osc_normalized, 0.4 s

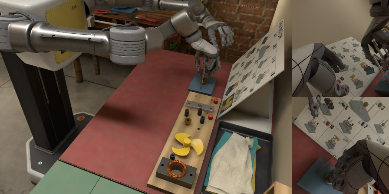R 661 167 80, 1 -5 -100, 100 7 1, 27, tips 15 28 134, 26 71 135, 7 72 135, -11 47 60. L 690 326 119, 45 -58 -69, -54 43 -72, 39, tips 14 -23 134, 25 -79 136, 7 -79 135, -11 -80 132. Base. Camera 785 -778 677, -30 72 -63, 92 39 1

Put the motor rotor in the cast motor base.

[0.004, 0.002, -0.026, 0.000, 0.000, 0.000, 0.76, -0.006, 0.000, 0.006, 0.000, 0.000, 0.000, 0.000, 0.000, 0.000, 0.000, 0.000, 0.000, 0.000, 0.000, 0.000, 0.000, 0.000, 0.000, 0.24, 0.000, 0.000, 0.000, 0.000, 0.000, 0.000, 0.000, 0.000, 0.000, 0.000, 0.000, 0.000, 0.000, 0.000, 0.000]
